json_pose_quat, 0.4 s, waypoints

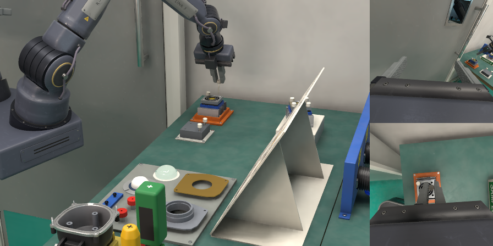R 587 -330 929, 41 14 -90, 34 -94 1, 12. L 253 287 1118, 94 -29 -19, -27 -96 9, 110. Base. Camera -811 -1452 1532, 68 62 -39, 66 -75 -2
{"right": {"position": [0.587, -0.330, 0.929], "rotation": [0.036, -0.960, -0.170, -0.218], "gripper": 0.012}, "left": {"position": [0.253, 0.287, 1.118], "rotation": [0.123, 0.768, -0.077, 0.623], "gripper": 0.110}, "base": [0.000, 0.000, 0.000]}

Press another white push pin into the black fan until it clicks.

{"right": {"position": [0.596, -0.327, 0.919], "rotation": [0.034, -0.958, -0.170, -0.227], "gripper": 0.000}, "left": {"rotation": [0.123, 0.768, -0.077, 0.624]}}
